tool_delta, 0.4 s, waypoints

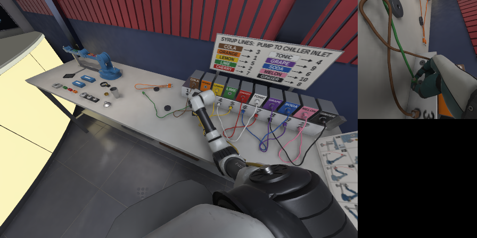R 124 557 637, 32 80 50, -77 -9 64, 2, tips 15 35 124, 16 58 125, 7 45 63, -10 43 56, -22 42 51. Base. Head -25 48. Camera 600, 1 76 64, 100 -1 0

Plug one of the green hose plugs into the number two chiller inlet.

R498505507490490471498t504532484i507467482m500500500r500499500l500500500 B500500500
